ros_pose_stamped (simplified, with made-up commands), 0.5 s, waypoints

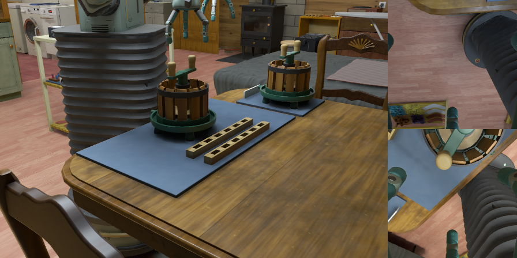R 381 -243 1013, 0 0 -100, -97 23 0, 119, tips 0 -68 147, 58 33 147, -58 33 148. L 413 197 1044, 0 0 -100, 0 -100 0, 142, tips 0 82 147, 71 -41 147, -71 -41 147. Base. Camera 664 -1477 1186, -19 91 -37, 98 20 -1
right_pose: {position: {x: 0.3808, y: -0.2430, z: 1.0129}, orientation: {x: -0.619, y: 0.785, z: -0.001, w: 0.001}}
right_gripper: {position: 0.1188}
right_thumb: {thumb_x: 0.0000, thumb_y: -0.0679, thumb_z: 0.1470}
right_index: {index_x: 0.0579, index_y: 0.0334, index_z: 0.1474}
right_middle: {middle_x: -0.0584, middle_y: 0.0335, middle_z: 0.1476}
left_pose: {position: {x: 0.4133, y: 0.1972, z: 1.0441}, orientation: {x: 1.000, y: 0.000, z: 0.000, w: 0.001}}
left_gripper: {position: 0.1421}
left_thumb: {thumb_x: 0.0000, thumb_y: 0.0820, thumb_z: 0.1466}
left_index: {index_x: 0.0711, index_y: -0.0410, index_z: 0.1465}
left_middle: {middle_x: -0.0711, middle_y: -0.0410, middle_z: 0.1465}
base: {forward: 0.0000, left: 0.0000, turn_left: 0.000}

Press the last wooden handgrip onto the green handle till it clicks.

right_pose: {position: {x: 0.3402, y: -0.1952, z: 1.0384}, orientation: {x: -0.619, y: 0.785, z: 0.000, w: 0.000}}
right_gripper: {position: 0.1421}
right_thumb: {thumb_x: 0.0000, thumb_y: -0.0825, thumb_z: 0.1461}
right_index: {index_x: 0.0711, index_y: 0.0409, index_z: 0.1462}
right_middle: {middle_x: -0.0711, middle_y: 0.0411, middle_z: 0.1464}
left_pose: {position: {x: 0.4135, y: 0.1977, z: 1.0438}, orientation: {x: 1.000, y: 0.000, z: -0.001, w: 0.000}}
